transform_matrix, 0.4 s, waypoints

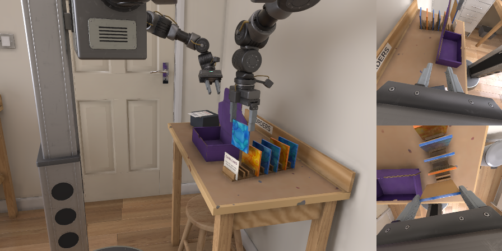R 459 -178 986, 3 0 -100, 3 -100 0, 95. L 574 238 1010, -13 -75 -65, -99 17 0, 35. Base. Camera -64 -917 1260, 38 87 -31, 92 -39 4
right matrix: 0.999 0.032 0.031 0.459 0.032 -0.999 -0.001 -0.178 0.031 0.002 -1.000 0.986; gripper: 0.095
left matrix: -0.110 -0.986 -0.127 0.574 -0.638 0.168 -0.751 0.238 0.762 -0.002 -0.648 1.010; gripper: 0.035
base: 0.000 0.000 0.000

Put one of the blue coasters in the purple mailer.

right matrix: 0.960 -0.058 0.274 0.453 -0.053 -0.998 -0.028 -0.105 0.275 0.012 -0.961 1.004; gripper: 0.091
left matrix: -0.111 -0.986 -0.126 0.574 -0.638 0.168 -0.751 0.239 0.762 -0.003 -0.648 1.010
